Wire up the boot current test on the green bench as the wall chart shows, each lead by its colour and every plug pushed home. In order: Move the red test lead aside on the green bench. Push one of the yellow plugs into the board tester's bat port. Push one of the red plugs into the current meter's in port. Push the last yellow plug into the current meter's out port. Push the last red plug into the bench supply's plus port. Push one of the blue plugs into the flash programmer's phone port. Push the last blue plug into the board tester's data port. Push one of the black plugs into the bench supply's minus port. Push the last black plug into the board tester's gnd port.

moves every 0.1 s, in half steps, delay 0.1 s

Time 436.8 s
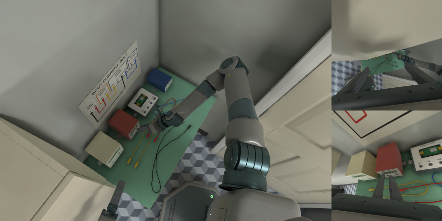C567 R474799348436577504559545567016e577698381 L462711255508576564538438569128e444625135

R586522583513490451500
R595524585509488451500
R608526591504486453500
R615526590499484458500
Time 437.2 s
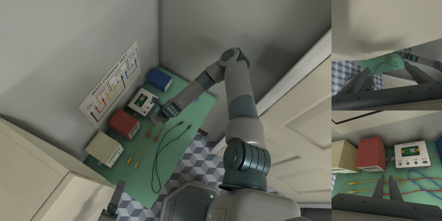C567 R488804362459591508564523573016e577688383 L462711255508576564538438569128e444625135

R619526591496484461500
R620526589496484465500
R620526589496484470500
R621528588496486474500
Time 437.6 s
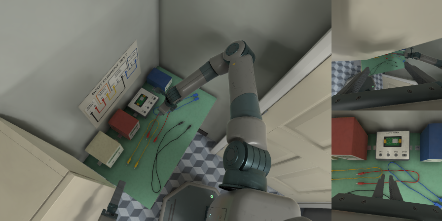C567 R507809378480598503561510579016e580681384 L462711255508576564538438569128e444625135

R623528587498488475500
R620528583499488478500
R604534576500490480500
R580538565501492483500
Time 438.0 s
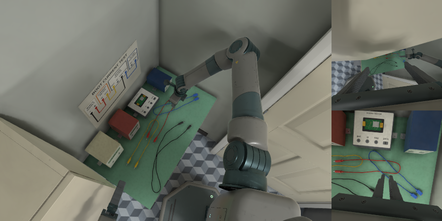C567 R527814392493600500556503583016e582678384 L462711255508576564538438569128e444625135

R541534540
R510522516502498496500
R493510501
hold
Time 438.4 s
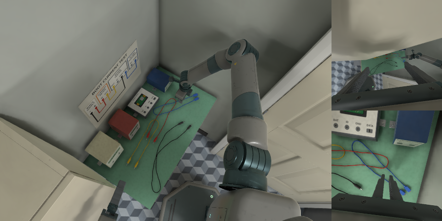C567 R534819399499600500554500584016e581682384 L462711255508576564538438569128e444625135

hold
hold
hold
hold
hold
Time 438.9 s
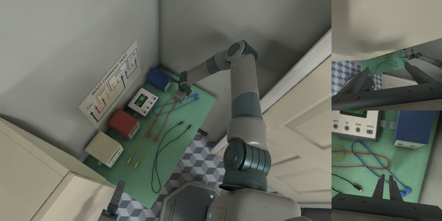C567 R533820399498600501554500584016e581682384 L462711255508576564538438569128e444625135

R496498500
R491500505500496500500
R476504513500488500500
R467510520500480500500
R464514521500480500500
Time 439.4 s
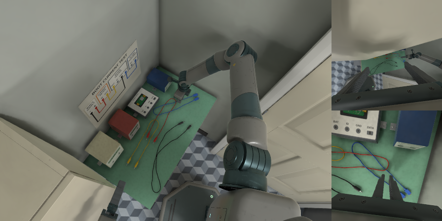C567 R531820400498600501552500585016e580684384 L462711255508576564538438569128e444625135

R472516518500482500500
R477516512500486500500
R482516510502486501500e477526498
R481516507502488501500e467516500
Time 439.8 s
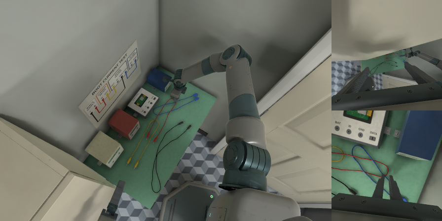C567 R526823404498600500543501590016e577689383 L462711255508576564538438569128e444625135

R483516508503490499500e462512501
R481516507e463514499
R487514505503498499500
R493510501
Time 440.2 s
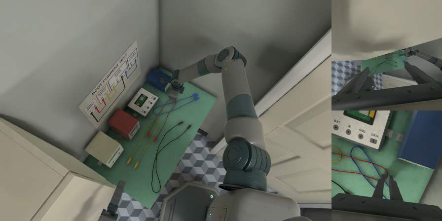C567 R523826405499600501537500593016e572692383 L462711255508576564538438569128e444625134

R497504501
hold
hold
R502498496500500500484
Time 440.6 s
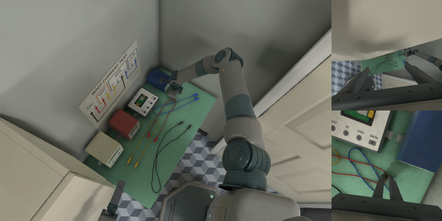C567 R522828406499600501537499593016e570693383 L462711255508576564538438569128e444625135

hold
hold
hold
hold
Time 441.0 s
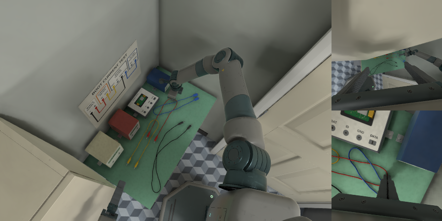C567 R522828406499600501537499593002e570693383 L462711255508576564538438569128e444625135

R501494498
R501488498
R501472498
R501454498
R503424499498502499500
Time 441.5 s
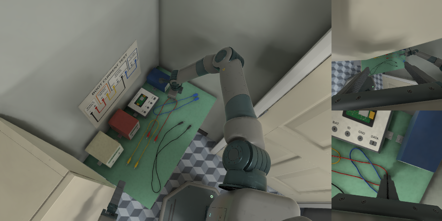C567 R521825406499600501537499593002e572691383 L462711255508576564538438569128e444625135

R502394495497504497500
R502370490499506493500
R502358486500508489500
R502352481501510487500
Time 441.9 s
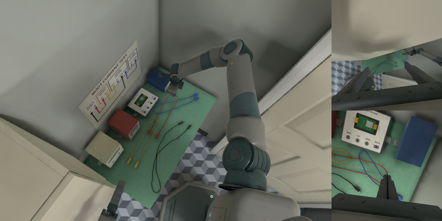C567 R522806405502600501540498592002e579679385 L462711255508576564538438569128e444625134

R503350479500512485500
R501350478500512485500
R501350478500512485500
R502352477500512485500
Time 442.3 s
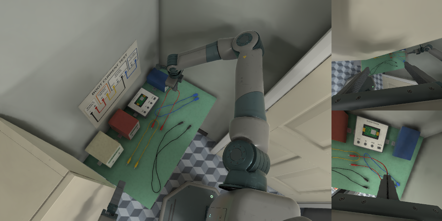C567 R521782402510600502545494589002e585668384 L462711255508576564538438569128e444625135

R504352477500512485500
R503350479500512485500
R503350479500512485500
R504358482500510485500
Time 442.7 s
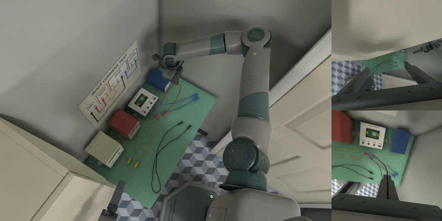C567 R522760399517599502550490586002e589664384 L462711255508576564538438569128e444625135

R504372486499508487500
R502402490500506491500
R502434495
R502464496
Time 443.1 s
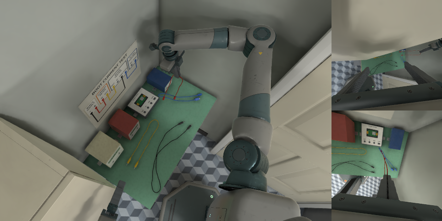C567 R522741397523597501553487584002e590662383 L462711255508576564538438569128e444625135

hold
hold
hold
R502498496
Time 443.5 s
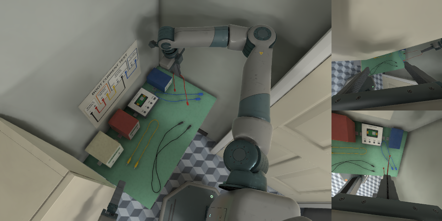C567 R522738397524597501553486583002e590661383 L462711255508576564538438569128e444625135

hold
hold
hold
hold
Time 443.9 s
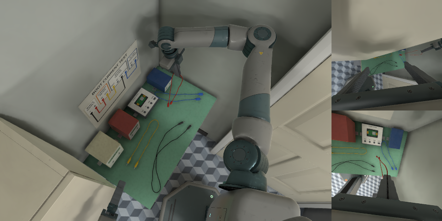C567 R522738397524597501553486583002e590661383 L462711255508576564538438569128e444625135

hold
hold
hold
hold
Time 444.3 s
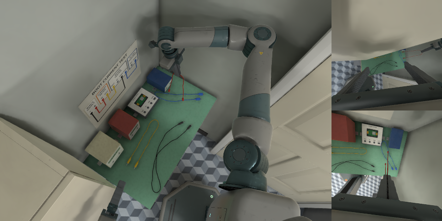C567 R522738397524597501553486583002e590661383 L462711255508576564538438569128e444625135

hold
hold
hold
hold
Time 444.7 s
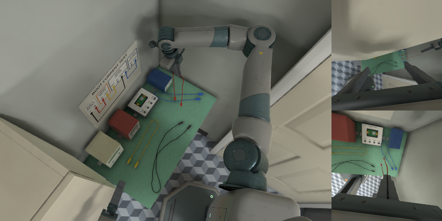C567 R522738397524597501553486583002e590661383 L462711255508576564538438569128e444625135

hold
hold
hold
hold
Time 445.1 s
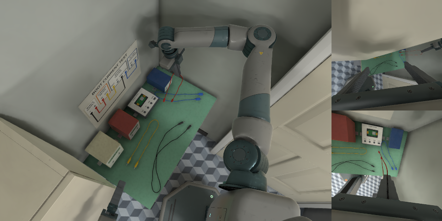C567 R522738397524597501553486583002e590661383 L462711255508576564538438569128e444625135

hold
hold
hold
hold
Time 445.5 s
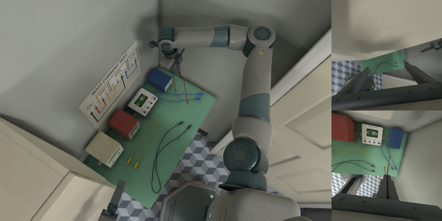C567 R522738397524597501553486583002e590661383 L462711255508576564538438569128e444625135

hold
hold
hold
hold
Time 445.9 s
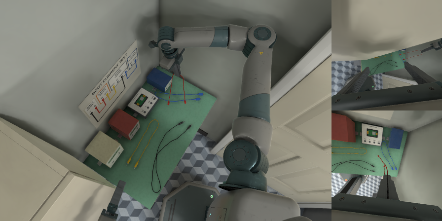C567 R522738397524597501553486583002e590661383 L462711255508576564538438569128e444625135

hold
hold
hold
hold
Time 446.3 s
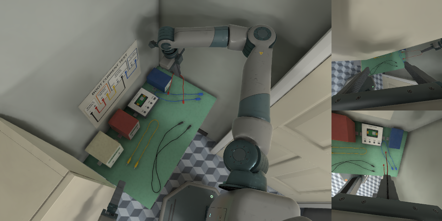C567 R522738397524597501553486583002e590661383 L462711255508576564538438569128e444625135

hold
hold
hold
hold
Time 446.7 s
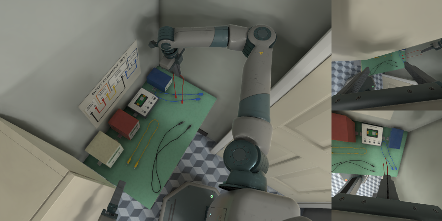C567 R522738397524597501553486583002e590661383 L462711255508576564538438569128e444625135

hold
hold
hold
hold
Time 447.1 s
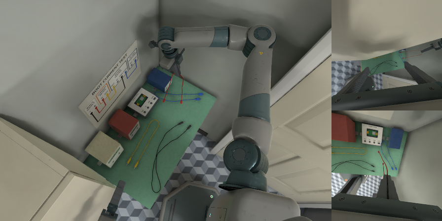C567 R522738397524597501553486583002e590661383 L462711255508576564538438569128e444625135

hold
hold
hold
hold
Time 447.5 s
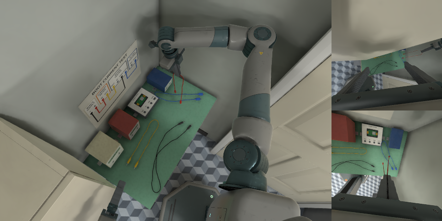C567 R522738397524597501553486583002e590661383 L462711255508576564538438569128e444625135

hold
hold
hold
hold
